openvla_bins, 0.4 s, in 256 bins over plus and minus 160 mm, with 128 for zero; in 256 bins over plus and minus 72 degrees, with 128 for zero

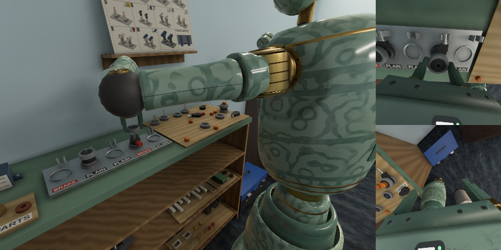R 430 -264 1062, 3 92 40, 94 -16 31, 110. L -208 9 682, 2 92 39, 84 -23 49, 48. Base. Camera 371, -2 -92 -40

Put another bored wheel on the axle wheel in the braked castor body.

128 128 128 128 128 128 255 129 142 133 129 128 128 88 128 128 128
